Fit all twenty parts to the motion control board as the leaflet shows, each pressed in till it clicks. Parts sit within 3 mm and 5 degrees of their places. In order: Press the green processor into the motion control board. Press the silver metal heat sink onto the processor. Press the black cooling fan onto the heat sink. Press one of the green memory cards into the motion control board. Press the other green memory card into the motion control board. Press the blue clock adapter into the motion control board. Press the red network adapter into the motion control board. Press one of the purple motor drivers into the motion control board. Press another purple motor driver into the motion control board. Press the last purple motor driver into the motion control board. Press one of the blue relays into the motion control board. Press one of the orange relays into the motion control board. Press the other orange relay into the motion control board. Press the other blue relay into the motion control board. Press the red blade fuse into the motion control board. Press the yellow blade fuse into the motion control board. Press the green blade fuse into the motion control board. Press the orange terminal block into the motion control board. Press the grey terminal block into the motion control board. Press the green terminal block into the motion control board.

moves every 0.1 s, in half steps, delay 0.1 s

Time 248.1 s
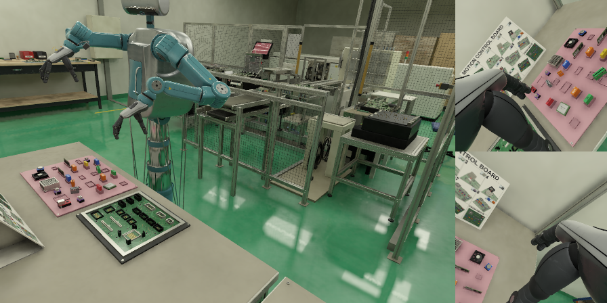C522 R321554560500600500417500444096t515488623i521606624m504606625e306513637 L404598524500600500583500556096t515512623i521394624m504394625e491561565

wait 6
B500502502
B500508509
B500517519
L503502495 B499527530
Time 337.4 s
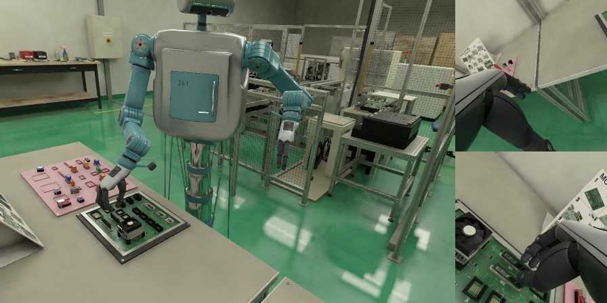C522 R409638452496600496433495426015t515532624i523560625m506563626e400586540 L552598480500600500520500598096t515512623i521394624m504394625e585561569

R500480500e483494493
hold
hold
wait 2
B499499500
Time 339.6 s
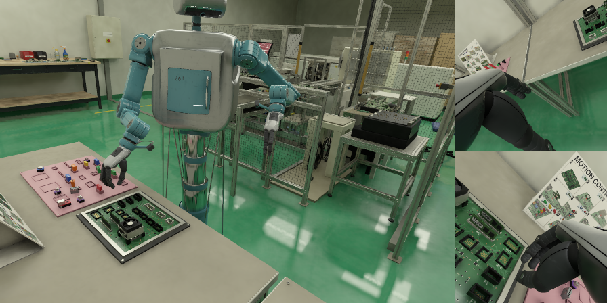C522 R401632481496600497433495426014t515532624i523560625m506561625e388585567 L543598508500600500520500598096t515512623i521394624m504394625e577561597

hold
Ri501501500
Rt500494501i500510502m500495496
Rt499479503i498525503m499484482
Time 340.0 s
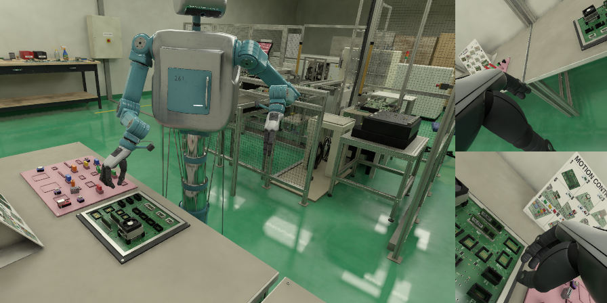C522 R401632481496600497433495426014t515532624i524561625m506561625e388585567 L543598508500600500520500598096t515512623i521394624m504394625e577561597

Rt500466501i494536500m499483465
Rt501464497i495533496m501489460
Rt501475496i494521496m501498470
hold
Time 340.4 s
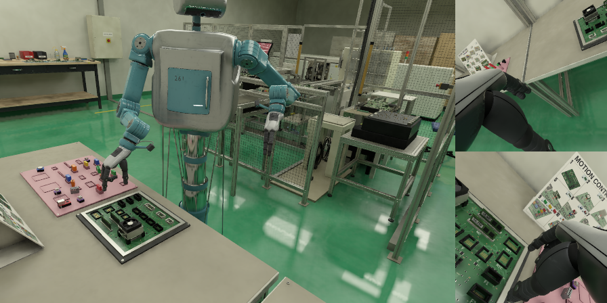C522 R401632481496600497433495426046t515507627i520591628m505544597e388585567 L543598508500600500520500598096t515512623i521394624m504394625e577561597

Rm500500494
Ri499501500
R498500501t500505501i499495502m500500499
R484500509t500510501i500486502
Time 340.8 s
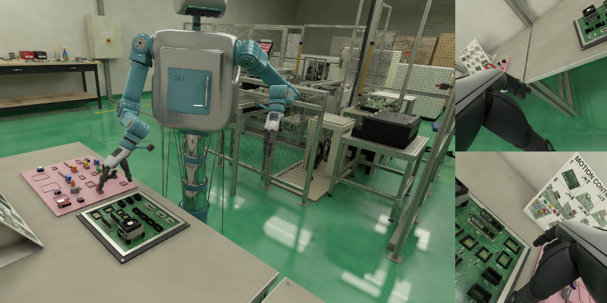C522 R401632481496600497433495426071t515489623i516606623m506543575e388585567 L543598508500600500520500598096t515512623i521394624m504394625e577561597

R462502520500502500500t500514501i500489502
R436504535500506500500t500512500i500490500
R416506545500508500500t500511500i500490500
R405504551500508500500t500512500i500490500
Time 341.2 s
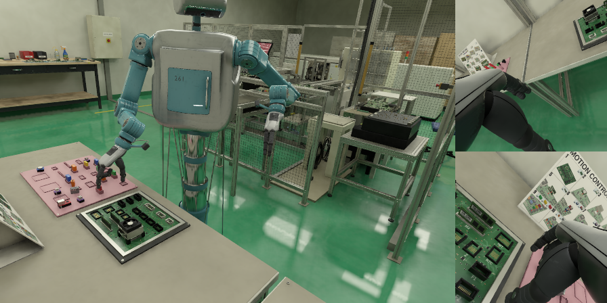C522 R394633485496600497431495428051t516503625i516592626m506543575e383585572 L543598508500600500520500598096t515512623i521394624m504394625e577561597

R402504554501506497500t500513500i500490500e435488558
R402504554501506497500t500511500i500490500e435480558
R402506554500508500500t500503500i500494500e440478557
R402506554500508500500t500505499i500493499m500500499e444474555
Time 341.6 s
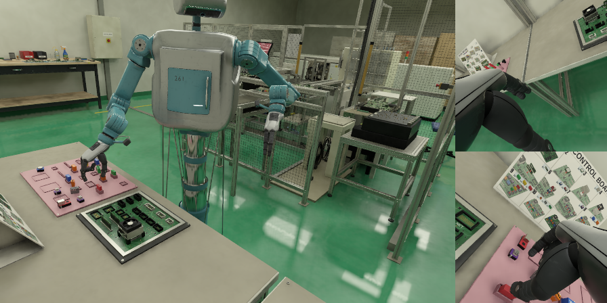C522 R373634496497600497428496431030t516517625i516579626m506543575e370583585 L543598508500600500520500598096t515512623i521394624m504394625e577561597

R400506555500508500500t500498500i500497500m501500500e446470555
R400504555500508500500t500503500i500497500m501500500
R402504554502508499500t501511498i501487497m500500499
R402504554502508499500t500501500i500499500m499500500
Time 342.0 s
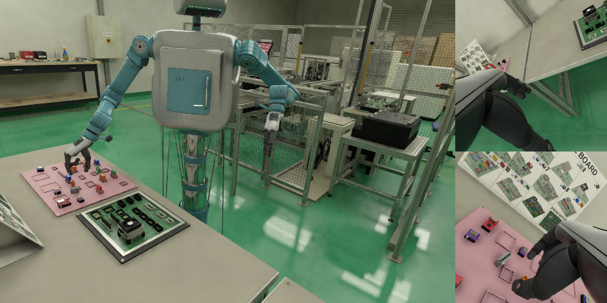C522 R352635508497600497424496435025t515518624i516574626m507543574e358577597 L543598508500600500520500598096t515512623i521394624m504394625e577561597

R400504555500508500500t499499500i499503500
R400504555500508500500
R402506554500508500500e464454532
R401506552500508500500
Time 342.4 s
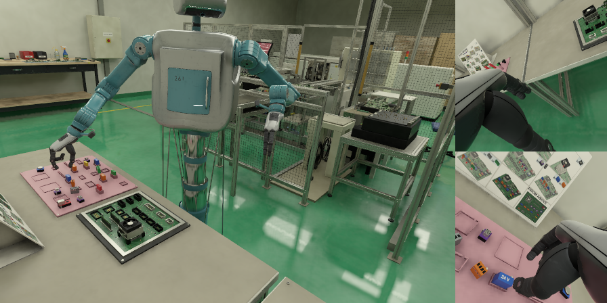C522 R330636519497600498420497440022t515521624i515572625m506543574e350569606 L543598508500600500520500598096t515512623i521394624m504394625e577561597

R401504552500508500500
R402506554500508500500
R402508554500508500500
R413518549500506500500
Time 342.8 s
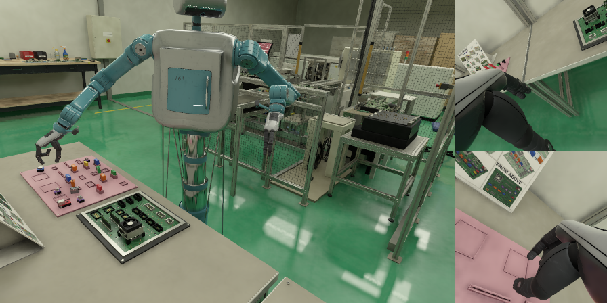C522 R309637531498600498417497445023t515521624i515573625m506543574e344560611 L543598508500600500520500598096t515512623i521394624m504394625e577561597

R427528540500506500500
R452536526
R476536512
R493526504
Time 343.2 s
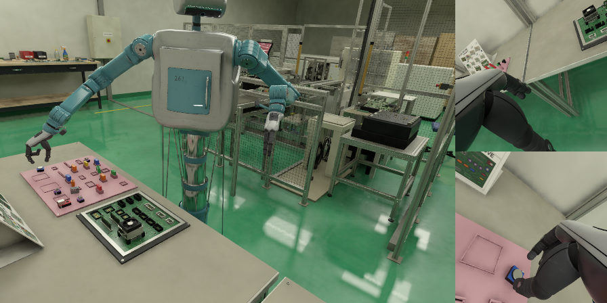C522 R294641539498600498415497448023t515521624i515573625m506543574e343558610 L543598508500600500520500598096t515512623i521394624m504394625e577561597

hold
hold
hold
hold
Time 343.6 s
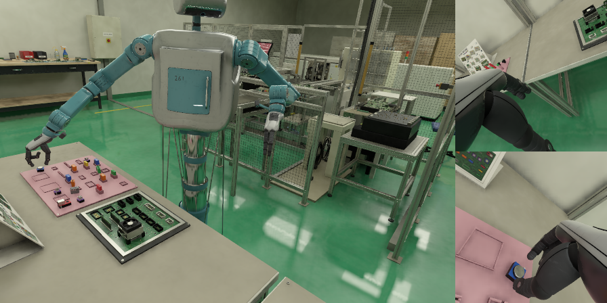C522 R292646540498600498415497448023t515521624i515573625m506543574e344560609 L543598508500600500520500598096t515512623i521394624m504394625e577561597

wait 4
R502482499t500499500
R500466500
R500452500e478460515
R500448500
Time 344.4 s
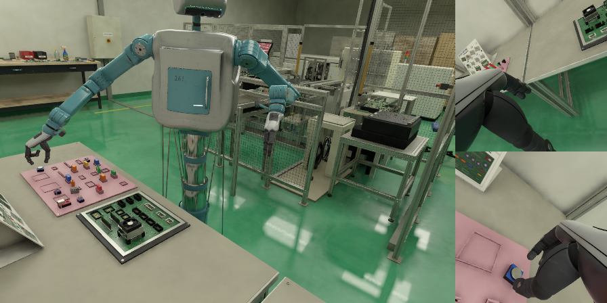C522 R293642540498600498415497448023t515520624i515573625m506543574e343558610 L543598508500600500520500598096t515512623i521394624m504394625e577561597

R500456500
R500470500
R499482498
hold
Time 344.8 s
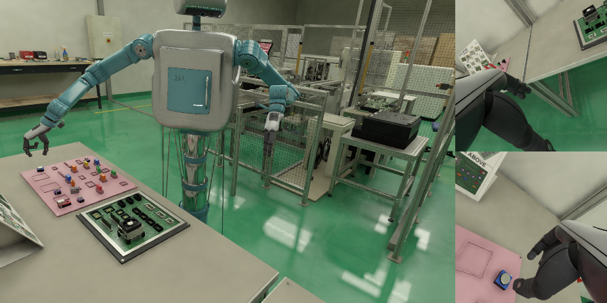C522 R293633540498600498415497448023t515520624i515573625m506543574e339550613 L543598508500600500520500598096t515512623i521394624m504394625e577561597

hold
hold
B504498500
B514492500
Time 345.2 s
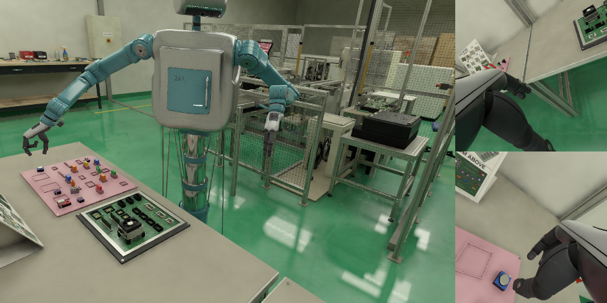C522 R293632540498600498415497448023t515520624i515573625m506543574e338550613 L543598508500600500520500598096t515512623i521394624m504394625e577561597

B524485500
B527483500
B520488500
B508495500
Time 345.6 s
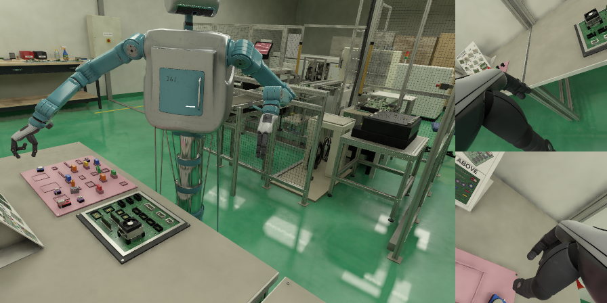C522 R285632532498600498415497448023t515520624i515573625m506543574e331550606 L536598500500600500520500598096t515512623i521394624m504394625e570561590

hold
hold
hold
hold
